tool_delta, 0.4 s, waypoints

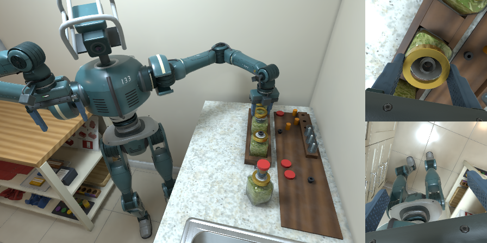R -408 365 521, 0 100 0, -96 0 -29, 110. L 296 609 805, 0 99 12, 100 0 2, 58. Base. Camera 761, -7 61 79, 99 11 0

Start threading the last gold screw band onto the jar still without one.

R500500500 L494504510500500500489 B500500500
